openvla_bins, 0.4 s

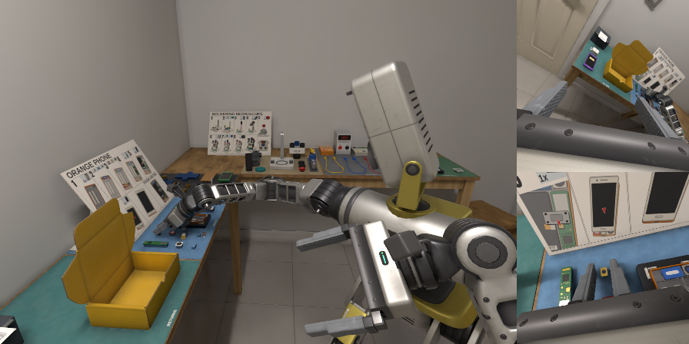R -341 195 992, -78 56 27, 8 -34 94, 23. L 74 157 408, -88 34 35, 0 -71 70, 110. Camera 1322, -2 -94 -34

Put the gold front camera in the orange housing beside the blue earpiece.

128 128 128 128 128 128 21 128 128 128 128 128 128 255
